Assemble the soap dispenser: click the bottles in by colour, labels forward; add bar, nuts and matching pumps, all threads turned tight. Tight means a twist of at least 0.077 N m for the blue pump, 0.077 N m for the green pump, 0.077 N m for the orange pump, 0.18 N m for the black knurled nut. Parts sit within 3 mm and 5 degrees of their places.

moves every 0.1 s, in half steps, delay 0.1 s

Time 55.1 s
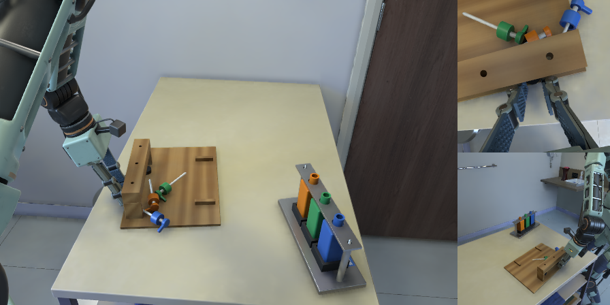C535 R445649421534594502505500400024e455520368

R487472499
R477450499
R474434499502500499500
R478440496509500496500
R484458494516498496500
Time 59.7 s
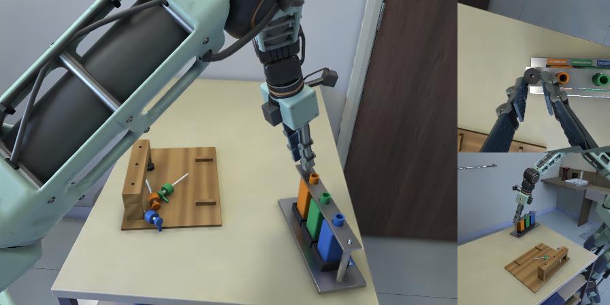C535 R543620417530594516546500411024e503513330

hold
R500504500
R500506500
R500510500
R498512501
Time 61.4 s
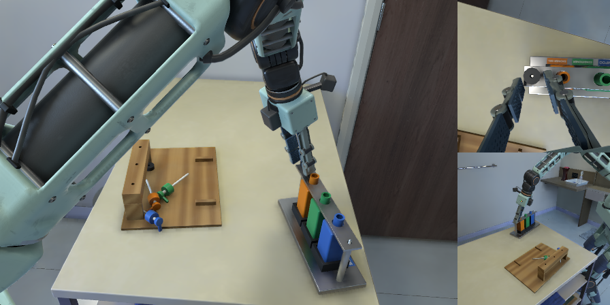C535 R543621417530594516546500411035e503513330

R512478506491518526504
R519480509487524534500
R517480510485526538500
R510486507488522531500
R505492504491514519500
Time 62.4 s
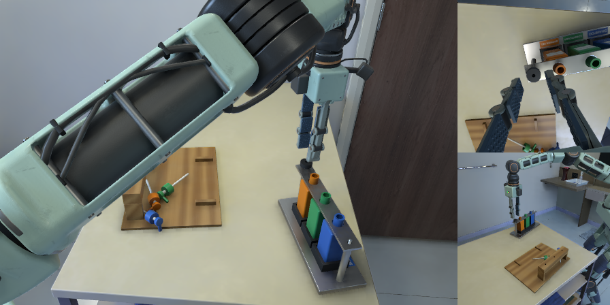C535 R546614419500600500524500403039e509531340

hold
R500516500
R500532500
R500538500
R500534500
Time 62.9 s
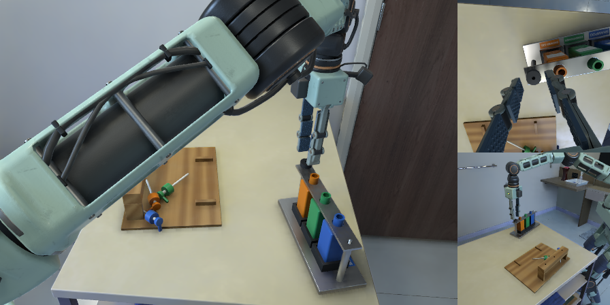C535 R547619419500600500524500403039e510533341

R498520501
R498508501
hold
R500500497500500500476
hold
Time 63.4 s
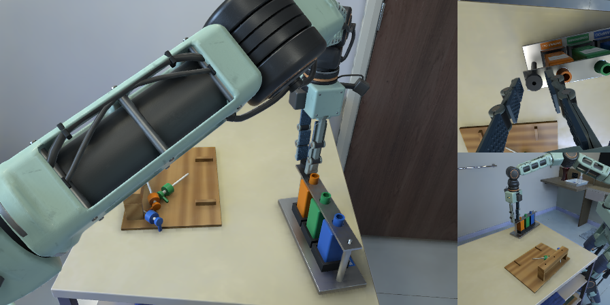C535 R547622419500600500524500403039e510533341

R500500500
hold
hold
hold
hold
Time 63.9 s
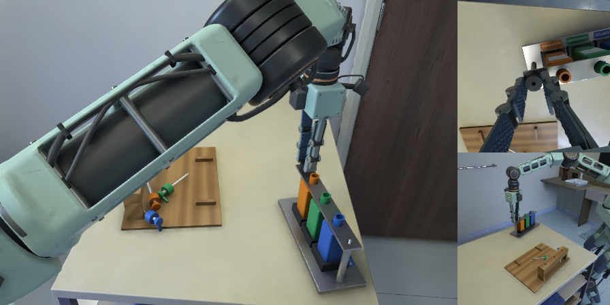C535 R547622419500600500524500403025e510533341

hold
R500500500500546500506
R500502500500592500500
R500502500500610500500
R500502500500610500500e492494506
R500502500500612500500
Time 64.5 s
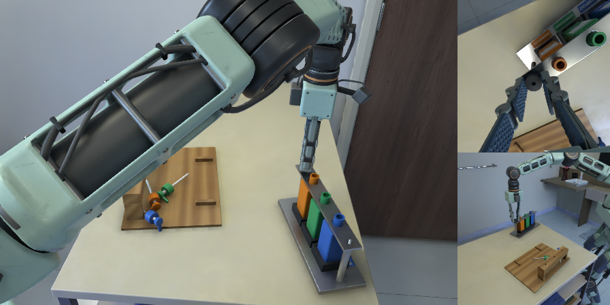C535 R547622419500600500451501413026e508531342

R500502500500612500500
R500502500500612500500
R500502500500612500500
R500502500500612500500
R500502500500612500500
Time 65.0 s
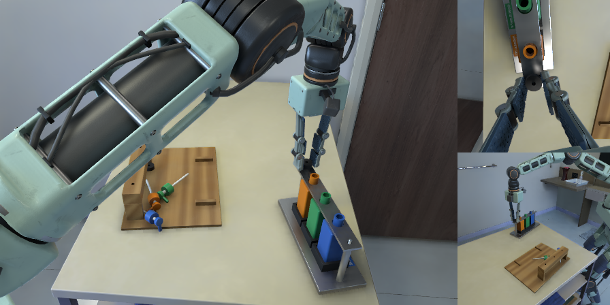C535 R547622419500600501401501487026e504529345

R500502500500612500500
R500502500500612500500
R500502500500612500500
R500502500500612500500
R500502500500612500500e490498510
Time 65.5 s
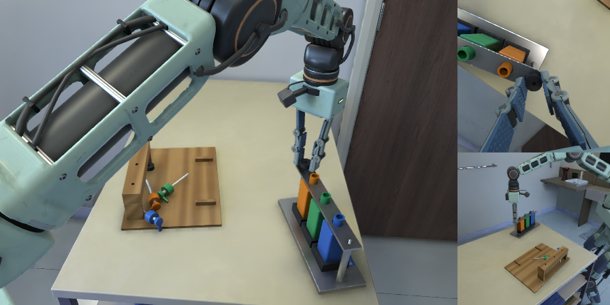C535 R547622419501600501439500579026e499526349

R500502500500612500500
R500502500500612500500
R500502500500612500500
R500502500500612500500
R500502500500612500500
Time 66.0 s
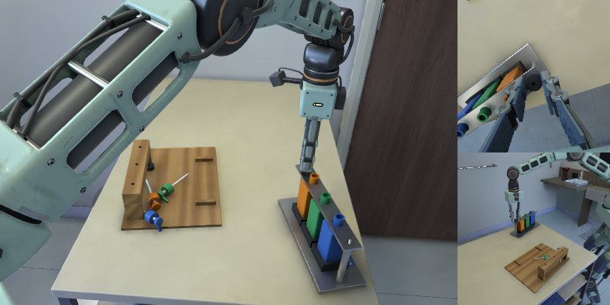C535 R547622419501600500538499592026e495526352

R500502500500612500500
R500502500500612500500
R500502500500612500500
R500502500499612498500
R500502500499612498500
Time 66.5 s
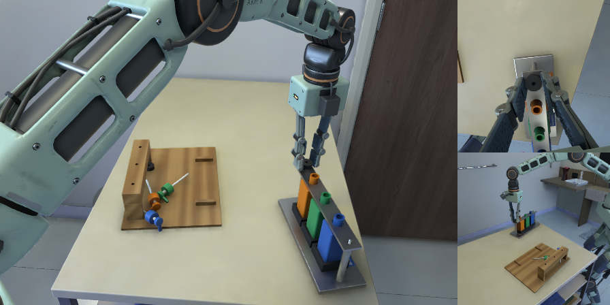C535 R547622419500600501599500513026e490526357

R500502500500604500500
R500502500499566498500
hold
R500502500500502500500
hold
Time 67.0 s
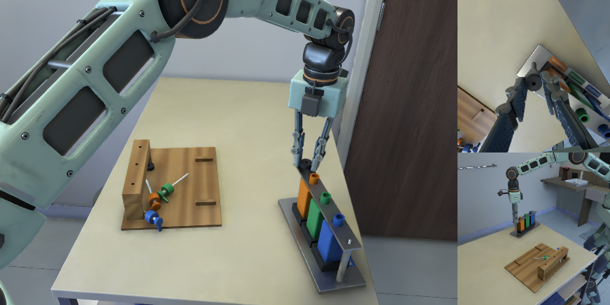C535 R547622419501600500589500454026e487527359

R500502500500498500510
R500502500500498500507
R500500500500490500500
R502496499500452500500
R502496499500414500500e517494483
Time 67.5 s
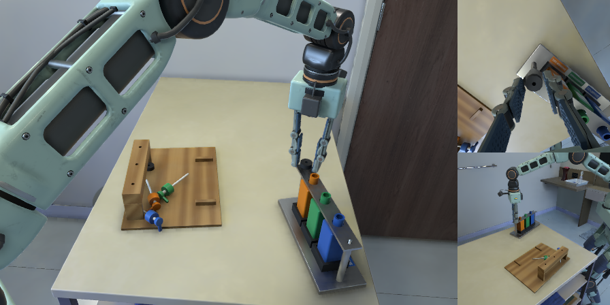C535 R547622419501600500595499468033e488526358

R501498502500394500500
R501500502500390500500
R498500501500390500500
R500500500500390500500
R502500499500388500500
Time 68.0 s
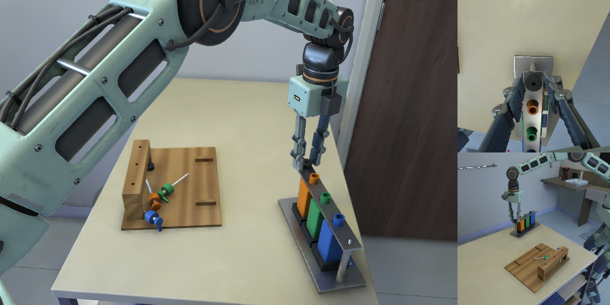C535 R547622419501600500577499563033e493526354

R500500500500388500500
R500500500500388500500
R500500500500388500500
R499502498498390501500
R499500498498390501500
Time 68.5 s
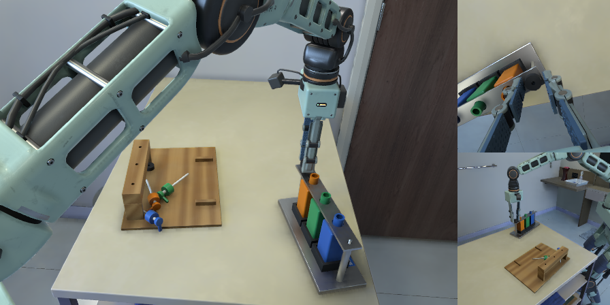C535 R547622419501600500485500599033e497526350

R500500500501390502500e524508483
R501500502501390502500
R500500500500388500500
R498500501500388500500
R500500500500390500500
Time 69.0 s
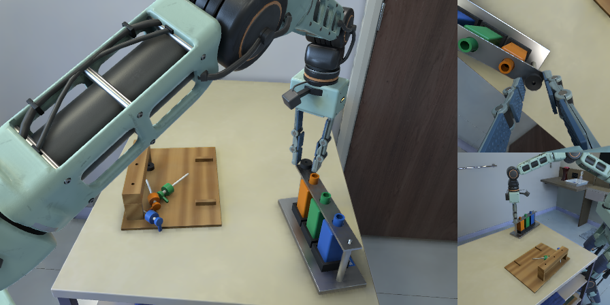C535 R547622419500600501407500537033e502528347

R500500500500390500500
R500500500500388500500
R500500500500388500500
R500500500500390500500e519512486
R500502500500390500500
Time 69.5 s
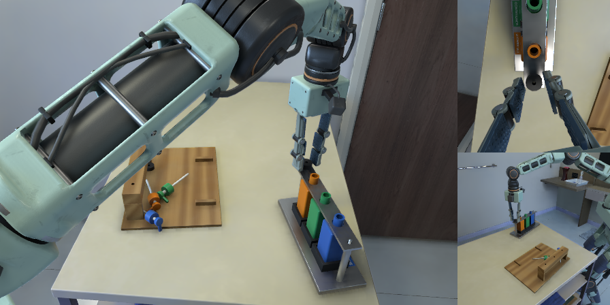C535 R547622419500600500427500431033e506531344

R500502500500390500500
R500500500500388500500
R500500500500388500500
R500500500500388500500
R500500500500388500500
